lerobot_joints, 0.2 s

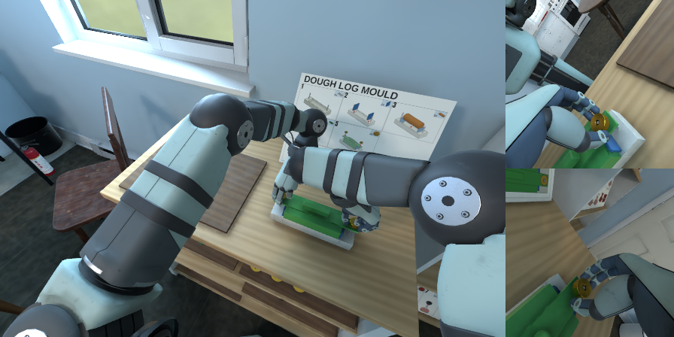R joints 125 -20 41 79 80 -38 68, 485 -79 901, -1 0 -100, 11 -99 0, 24, tips 13 21 105, 21 59 105, 4 55 105, -8 36 47. L joints 117 -5 8 60 -44 -95 -130, 490 112 907, 1 1 -100, 100 -10 1, 25, tips 13 -19 105, 20 -57 106, 6 -57 106, -8 -36 47. Torso joints 668. Base. Head 24 47. Camera 129 33 1401, 62 28 -73, 41 -91 0
{"right_j1.pos": 124.7, "right_j2.pos": -19.7, "right_j3.pos": 40.8, "right_j4.pos": 79.5, "right_j5.pos": 80.3, "right_j6.pos": -38.0, "right_j7.pos": 68.3, "right_grip.pos": 30, "right_thumb_x.pos": 13.1, "right_thumb_y.pos": 20.6, "right_thumb_z.pos": 104.5, "right_index_x.pos": 21.1, "right_index_y.pos": 59.1, "right_index_z.pos": 105.3, "right_middle_x.pos": 4.4, "right_middle_y.pos": 54.9, "right_middle_z.pos": 105.4, "right_ring_x.pos": -8.4, "right_ring_y.pos": 35.9, "right_ring_z.pos": 47.1, "left_j1.pos": 116.6, "left_j2.pos": -4.9, "left_j3.pos": 8.3, "left_j4.pos": 59.7, "left_j5.pos": -44.4, "left_j6.pos": -94.6, "left_j7.pos": -130.4, "left_grip.pos": 31, "left_thumb_x.pos": 12.6, "left_thumb_y.pos": -19.2, "left_thumb_z.pos": 104.7, "left_index_x.pos": 20.2, "left_index_y.pos": -56.7, "left_index_z.pos": 105.9, "left_middle_x.pos": 5.9, "left_middle_y.pos": -56.9, "left_middle_z.pos": 105.9, "left_ring_x.pos": -8.2, "left_ring_y.pos": -35.8, "left_ring_z.pos": 47.1, "t1.pos": 667.8, "forward.pos": 0.0, "left.pos": 0.0, "turn_left.pos": 0.0, "pan.pos": 24.4, "tilt.pos": 46.9}

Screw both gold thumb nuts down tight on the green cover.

{"right_j1.pos": 129.8, "right_j2.pos": -15.0, "right_j3.pos": 43.9, "right_j4.pos": 93.8, "right_j5.pos": 72.1, "right_j6.pos": -25.3, "right_j7.pos": 65.1, "right_grip.pos": 44, "right_thumb_x.pos": 13.1, "right_thumb_y.pos": 15.7, "right_thumb_z.pos": 104.5, "right_index_x.pos": 20.2, "right_index_y.pos": 64.2, "right_index_z.pos": 105.4, "right_middle_x.pos": 5.4, "right_middle_y.pos": 64.9, "right_middle_z.pos": 104.4, "right_ring_x.pos": -8.4, "right_ring_y.pos": 34.9, "right_ring_z.pos": 51.1, "left_j1.pos": 117.6, "left_j2.pos": 1.1, "left_j3.pos": 12.8, "left_j4.pos": 63.6, "left_j5.pos": -36.9, "left_j6.pos": -88.8, "left_j7.pos": -121.2, "left_grip.pos": 44, "left_thumb_x.pos": 12.6, "left_thumb_y.pos": -15.2, "left_thumb_z.pos": 103.7, "left_index_x.pos": 20.2, "left_index_y.pos": -62.7, "left_index_z.pos": 104.9, "left_middle_x.pos": 5.8, "left_middle_y.pos": -62.9, "left_middle_z.pos": 104.9, "left_ring_x.pos": -8.2, "left_ring_y.pos": -34.8, "left_ring_z.pos": 51.1, "t1.pos": 668.2, "forward.pos": -0.1, "left.pos": 0.2, "turn_left.pos": 0.0, "pan.pos": 24.4, "tilt.pos": 46.9}
